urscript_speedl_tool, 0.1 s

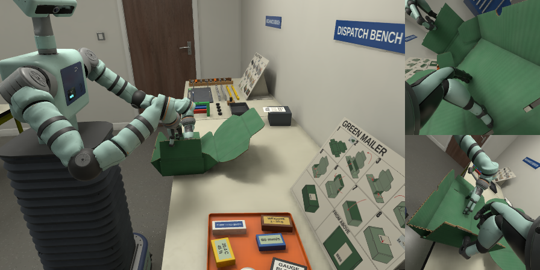R -122 452 939, -1 100 0, 30 0 95, 29, tips 13 11 90, 13 68 92, 5 37 62. L -85 574 1114, 6 100 -5, -12 5 99, 81, tips 13 13 101, 18 -89 104, 4 -90 105. Base. Camera 585, -2 41 91, 100 5 0

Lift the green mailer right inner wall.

speedl(in_tool([0.048, 0.137, 0.035, 0.00, 0.00, 0.00]), a=5) # right
rq_move(167) # right
set_thumb([0.000, 0.000, 0.000]) # right
set_index([0.000, 0.000, 0.000]) # right
set_middle([0.000, 0.000, 0.000]) # right
speedl(in_tool([0.000, 0.000, 0.000, 0.00, 0.00, 0.00]), a=5) # left
rq_move(0) # left
set_thumb([0.000, 0.000, 0.000]) # left
set_index([0.000, 0.000, 0.000]) # left
set_middle([0.000, 0.000, 0.000]) # left
set_base([0.000, 0.000, 0.00])
